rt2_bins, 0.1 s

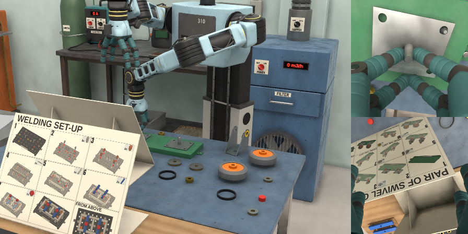R 549 54 1184, 0 0 -100, 0 100 0, 112, tips 19 -66 131, 19 66 131, -19 66 131, -19 -66 131. L 340 -109 849, 0 1 -100, 51 -86 -1, 6, tips 19 10 131, 19 -12 131, -19 -6 130, -19 5 130. Base. Camera 1463 1202 1495, -68 -66 -33, -70 71 1

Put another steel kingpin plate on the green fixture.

0 128 128 128 128 128 128 0 128 128 128 128 128 128 128 128 128 128 128 128 128 128 128 128 128 128 243 128 131 129 128 124 129 128 124 129 128 132 129 128 128 128
